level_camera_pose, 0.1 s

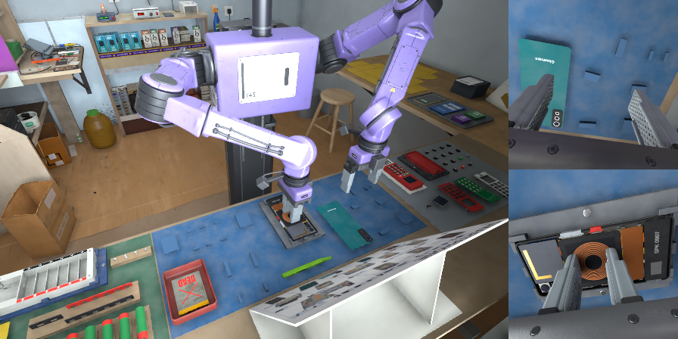R 105 587 537, 0 100 -1, -41 1 91, 31. L 302 527 599, 0 100 0, 92 0 40, 88. Base. Camera 618, 0 62 78, 100 0 0
R526647384500600499459501591031 L575632400500600500592500540088 B500500500

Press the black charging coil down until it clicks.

R526648384500600500459500591031 L576632400500600500592500540088
